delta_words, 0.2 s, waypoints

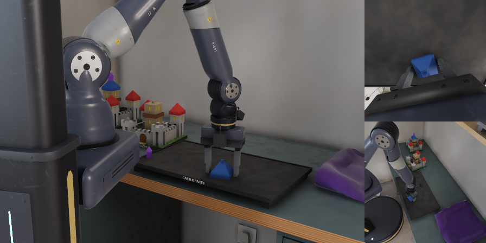R 112 426 1131, 1 100 0, 95 -1 -32, 65. Base. Camera 1202, 0 25 97, 100 -1 0

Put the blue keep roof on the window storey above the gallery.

R down 1 close 40 B500500500
